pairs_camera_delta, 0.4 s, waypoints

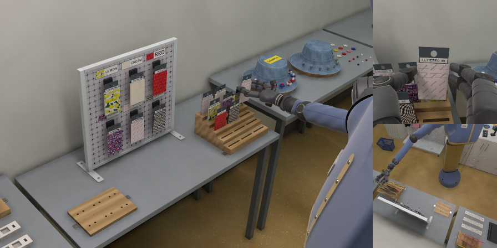R 299 -183 2254, -68 -38 63, 73 -24 64, 73, tips 0 -52 177, 15 43 178, -15 43 178. Base. Camera 2076, 5 -83 -56

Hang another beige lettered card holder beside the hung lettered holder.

position x=-113 y=+39 z=-90 rotation rx=+0.3 ry=-0.1 rz=+0.2 grip=-14 thumb thumb_x=+0 thumb_y=+4 thumb_z=+0 index index_x=+0 index_y=-2 index_z=+0 middle middle_x=+0 middle_y=-3 middle_z=+0 | base forward=+0 left=+0 turn_left=+0.0
